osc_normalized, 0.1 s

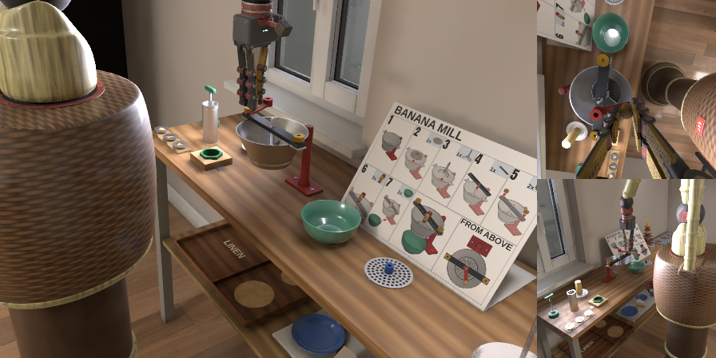R 435 -96 290, 0 1 -100, -100 -6 0, 20. Base. Camera -289 -885 665, 62 62 -48, 73 -69 5

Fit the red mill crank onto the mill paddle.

[-0.006, -0.023, -0.050, 0.000, 0.000, 0.038, 0.99, 0.000, 0.000, 0.000]
